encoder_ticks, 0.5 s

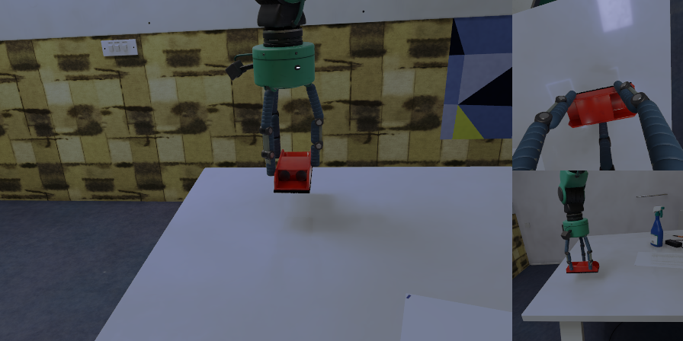R joints 8 37 26 78 -1 38 9, 808 -112 852, 0 -1 -100, 28 96 -1, 81. Torso joints 165. Camera 335 -662 1128, 55 75 -38, 79 -61 -6
2140,2468,2345,2940,2042,2484,2147,81,165

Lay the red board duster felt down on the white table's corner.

2042,2448,2367,2971,2048,2453,2240,68,165
